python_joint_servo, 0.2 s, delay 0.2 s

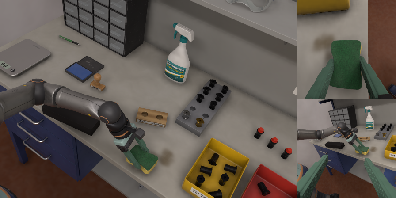R joints 38 33 -5 111 -72 87 -15, 406 -107 278, 4 96 -28, 94 -13 -31, 80. L joints 38 53 -38 109 -123 74 0, 513 249 41, 47 -21 -85, -60 -79 -13, 52. Torso joints 333. Camera 342 -280 917, 20 66 -72, 98 -18 11
right.servo_j([0.669, 0.571, -0.080, 1.939, -1.250, 1.522, -0.255])
right.gripper.move(0.080)
left.servo_j([0.669, 0.926, -0.667, 1.906, -2.152, 1.293, 0.004])
left.gripper.move(0.052)
torso.move(0.333)

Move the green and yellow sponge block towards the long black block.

left.servo_j([0.627, 0.926, -0.681, 1.899, -2.178, 1.248, 0.003])
left.gripper.move(0.051)
